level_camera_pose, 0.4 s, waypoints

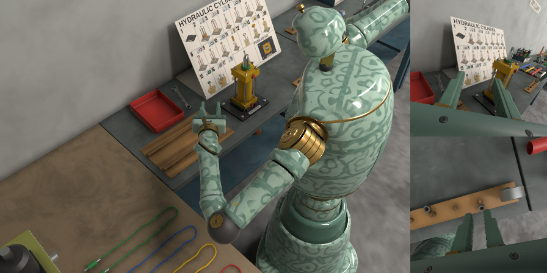R 502 1204 1576, -18 95 26, 77 -3 64, 18. L -18 1036 1113, 5 3 100, 100 0 -5, 44. Base. Camera 1271, -3 73 68, 100 4 0
R625801644482595526577497564018 L495759528505503600600500495044 B500500500

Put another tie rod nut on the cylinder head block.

R625812647486595528577493563018
